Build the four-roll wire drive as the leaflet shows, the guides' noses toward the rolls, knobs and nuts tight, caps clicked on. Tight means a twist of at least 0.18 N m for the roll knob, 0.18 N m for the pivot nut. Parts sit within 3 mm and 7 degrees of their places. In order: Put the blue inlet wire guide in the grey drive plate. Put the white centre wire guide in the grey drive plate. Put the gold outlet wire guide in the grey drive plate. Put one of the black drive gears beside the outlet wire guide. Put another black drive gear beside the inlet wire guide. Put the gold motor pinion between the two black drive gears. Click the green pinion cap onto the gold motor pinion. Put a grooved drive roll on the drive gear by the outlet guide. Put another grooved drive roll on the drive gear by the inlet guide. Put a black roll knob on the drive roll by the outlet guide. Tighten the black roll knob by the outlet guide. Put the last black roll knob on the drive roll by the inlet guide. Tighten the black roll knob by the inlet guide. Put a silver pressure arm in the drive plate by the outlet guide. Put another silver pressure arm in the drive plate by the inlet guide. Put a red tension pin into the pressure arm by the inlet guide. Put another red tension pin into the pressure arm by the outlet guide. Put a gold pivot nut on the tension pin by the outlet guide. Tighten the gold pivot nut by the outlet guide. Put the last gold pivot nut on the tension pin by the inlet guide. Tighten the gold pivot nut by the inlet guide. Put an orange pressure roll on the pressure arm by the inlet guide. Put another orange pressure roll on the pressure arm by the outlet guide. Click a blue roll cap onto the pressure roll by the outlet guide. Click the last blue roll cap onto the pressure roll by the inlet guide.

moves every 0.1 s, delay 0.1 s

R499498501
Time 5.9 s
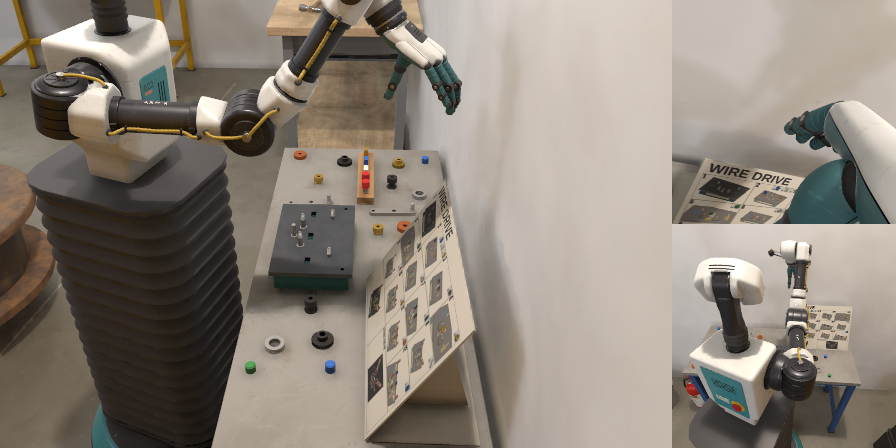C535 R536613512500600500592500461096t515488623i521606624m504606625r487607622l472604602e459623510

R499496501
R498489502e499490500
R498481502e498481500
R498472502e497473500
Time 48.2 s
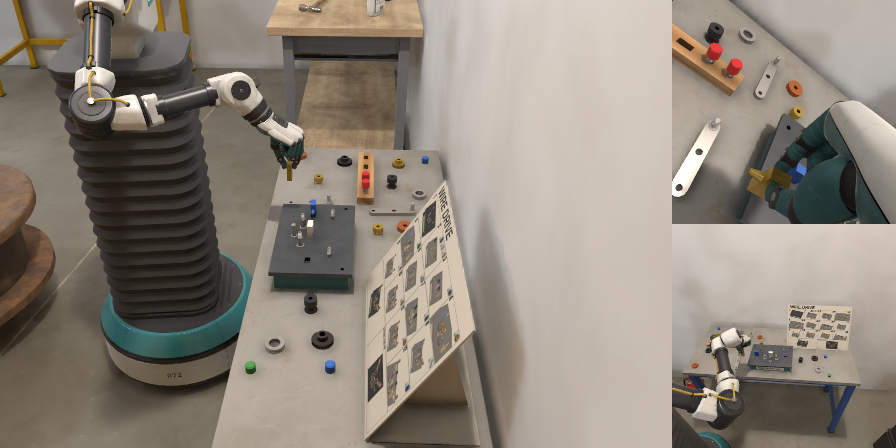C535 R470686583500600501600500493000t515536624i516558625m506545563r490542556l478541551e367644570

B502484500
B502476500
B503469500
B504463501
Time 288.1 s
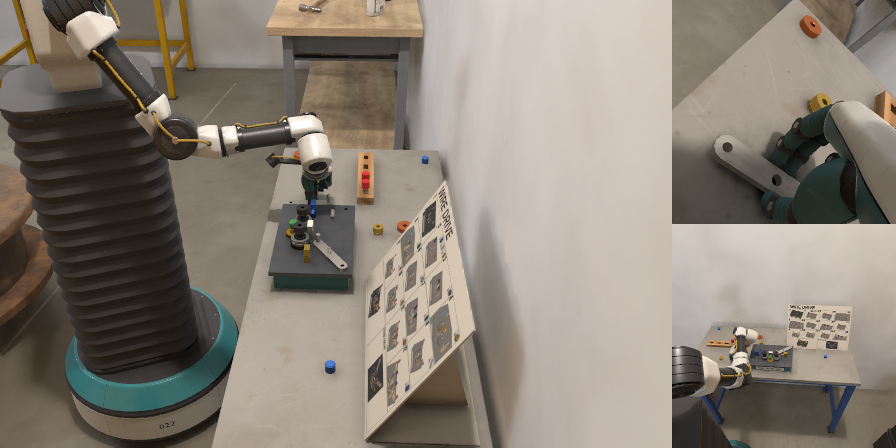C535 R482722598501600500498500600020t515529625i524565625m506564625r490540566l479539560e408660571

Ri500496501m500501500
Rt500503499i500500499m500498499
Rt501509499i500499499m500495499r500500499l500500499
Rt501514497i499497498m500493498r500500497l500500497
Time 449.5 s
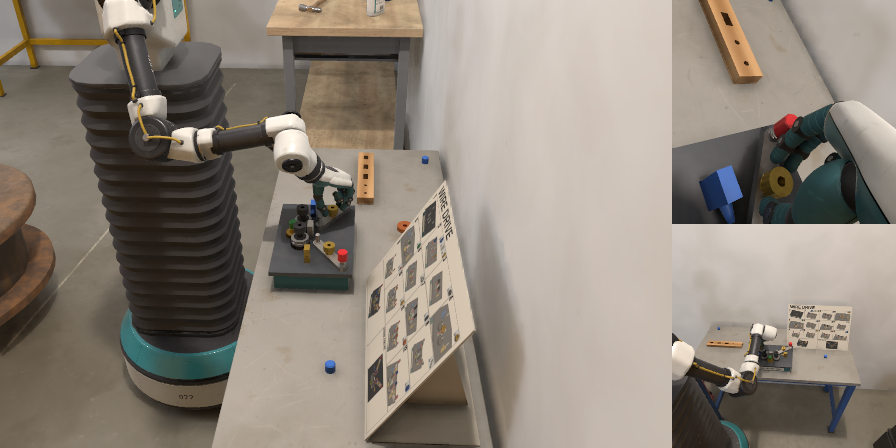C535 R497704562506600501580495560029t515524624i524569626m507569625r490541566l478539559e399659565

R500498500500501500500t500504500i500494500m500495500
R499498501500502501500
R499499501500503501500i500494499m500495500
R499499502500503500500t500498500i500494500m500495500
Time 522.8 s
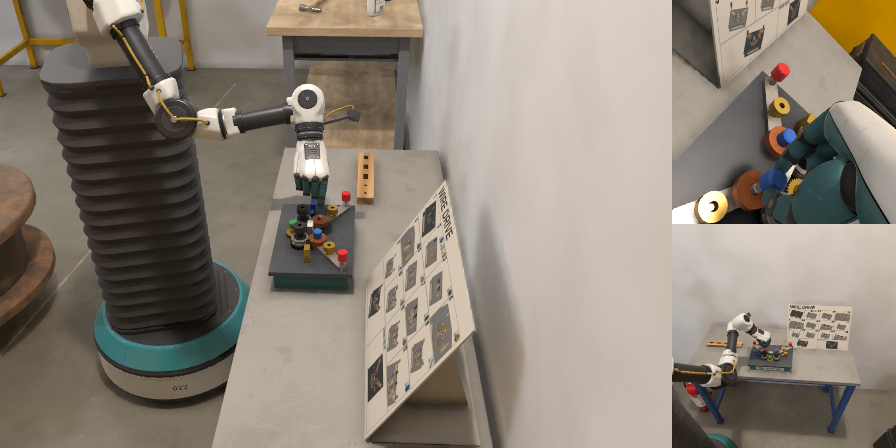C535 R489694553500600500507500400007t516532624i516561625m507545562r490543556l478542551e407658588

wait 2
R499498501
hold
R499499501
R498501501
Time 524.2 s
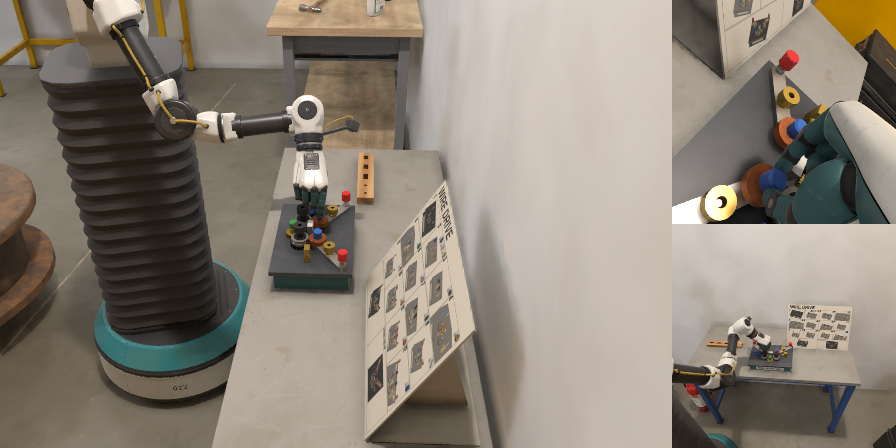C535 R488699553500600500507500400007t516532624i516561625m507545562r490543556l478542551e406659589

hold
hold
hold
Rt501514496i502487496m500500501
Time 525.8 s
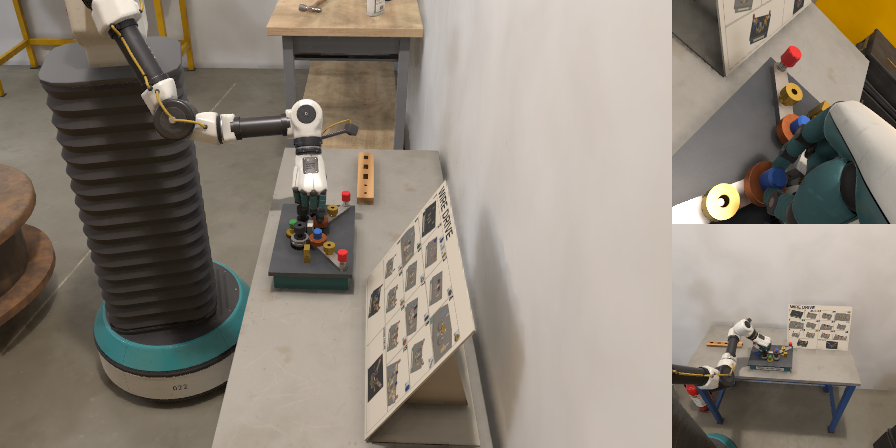C535 R488702553501600500507499400005t515533623i519560625m507545562r490544555l478542550e406659590

hold
Rt506528488i504474488
R499506502t503514496i501487496
R499503502t500499500i501500500
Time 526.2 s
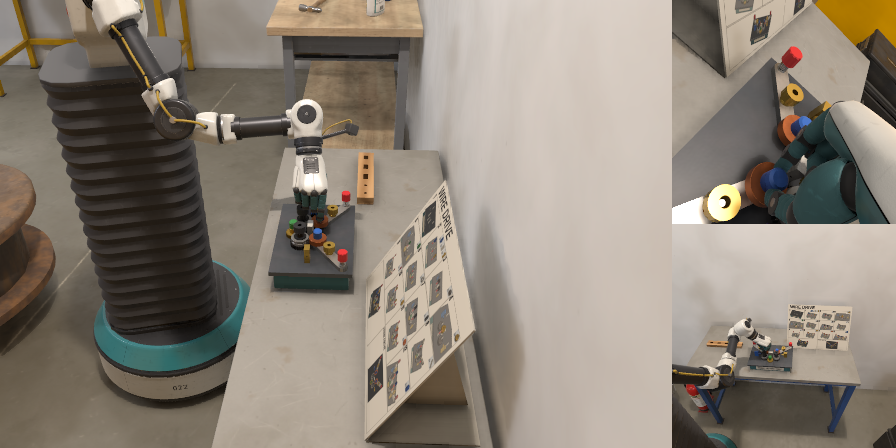C535 R488702553501600500507500400005t514532623i516560624m507545562r490544555l478542550e406659590

R499500501t500498500i501502500
R499498501t500496500i501504500
R500496502t501488500i500512500m500499503r500498502l500499501
R499495502t501482500i499517500m500498507r500499504l501498504
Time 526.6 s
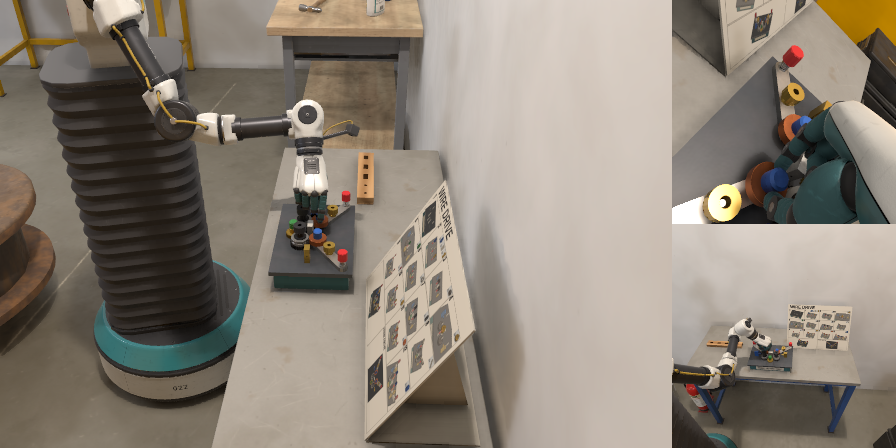C535 R488702553500600500507500400011t514528624i517564625m507545562r490544556l478542550e406659589

R499488502500500501500t501487501i499512501m500499508r500497505l501498506
R499477501t501494501m500500506r500498506l500499503
R500461500500494501500i499501500m500500505r500500504l501498503
R500448499500483501500t500501500r500501504l501498503
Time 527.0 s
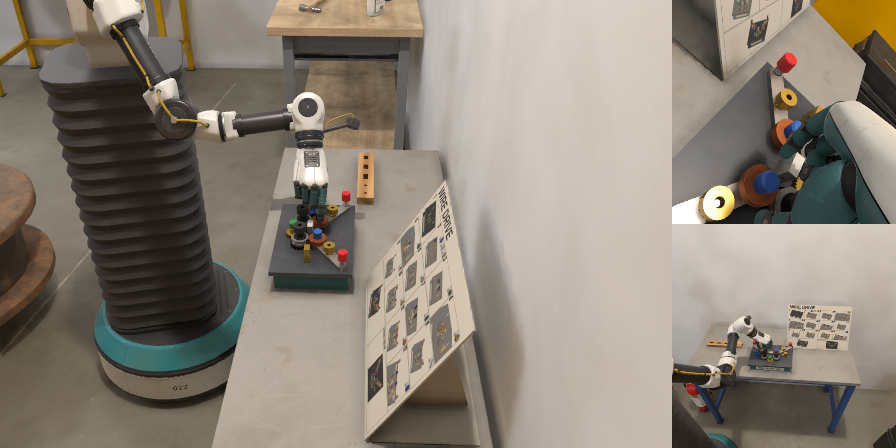C535 R488696553499600500508500400033t515513625i516579626m507544571r490540562l478540555e406658589

R500443499500475500500r500500502
R499445500501472500500r500500502
R499453501501475500500r500499501l500501501
R500462501501481500500
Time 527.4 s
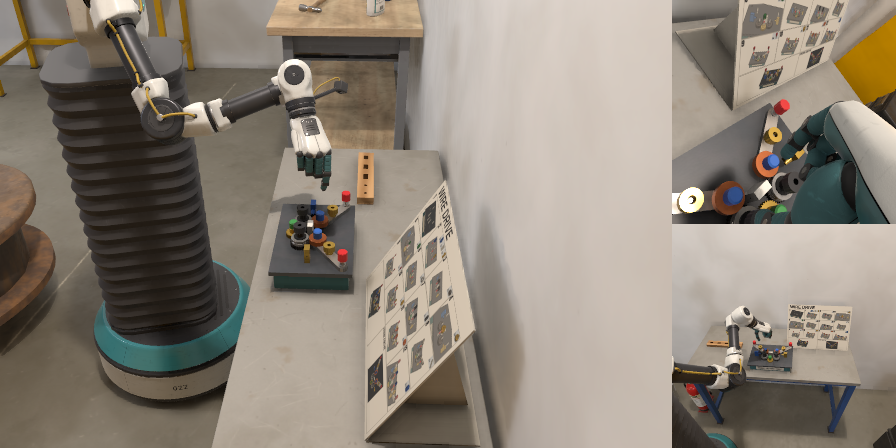C535 R489675552499600500540501408032t515514624i515579625m507543574r490541565l479538558e402653576

R500476502500489500500l500501501
R500488501
hold
hold
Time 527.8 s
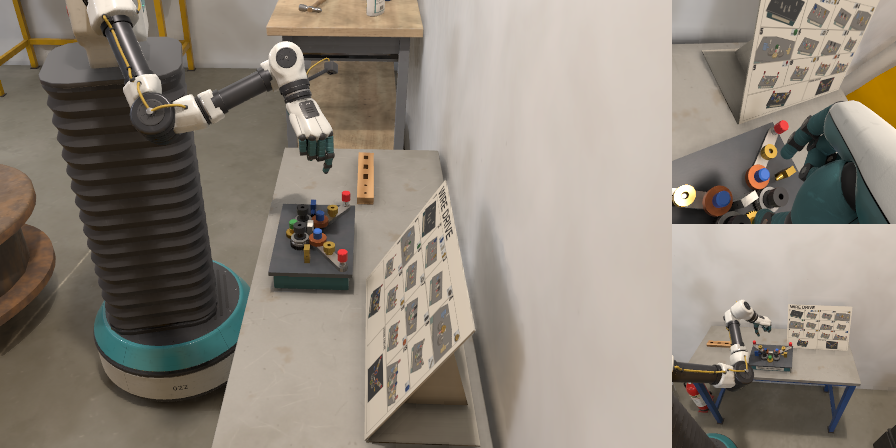C535 R489667552499600500552501415032t515514624i515579625m507543574r490540566l479539559e400647568

hold
hold
hold
hold
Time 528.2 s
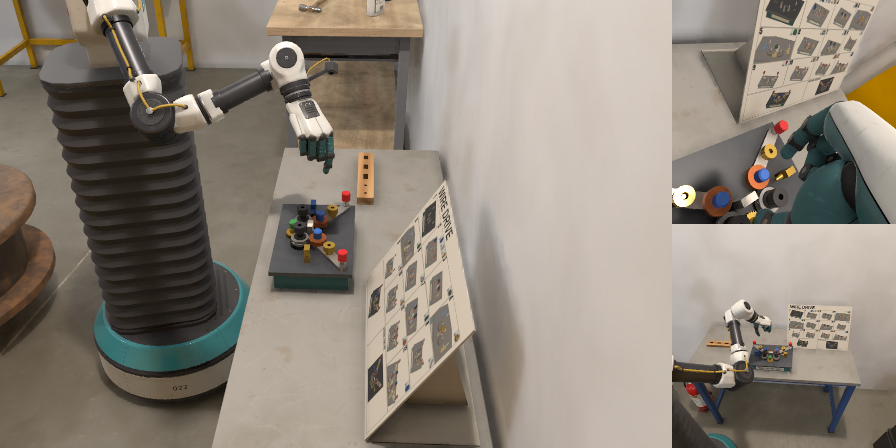C535 R489667552499600500552501414032t515514624i515579625m507543574r490540566l479539559e400647568

hold
hold
hold
hold
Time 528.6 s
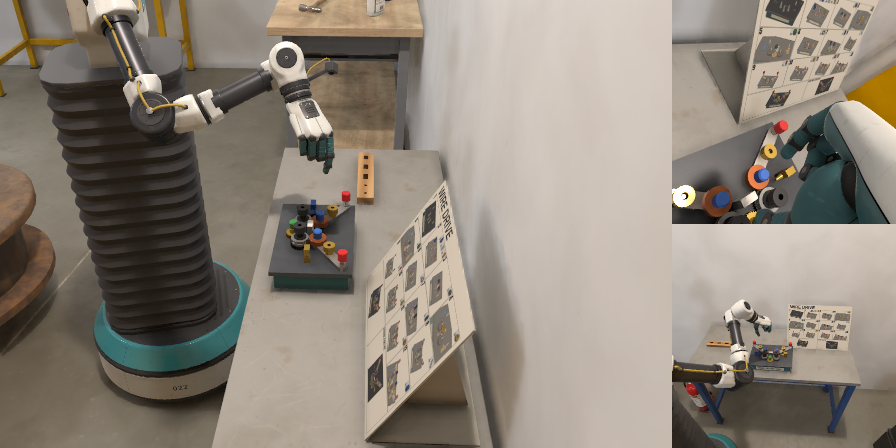C535 R489667552499600500552501414032t515514624i515579625m507543574r490540566l479539559e400647568

done
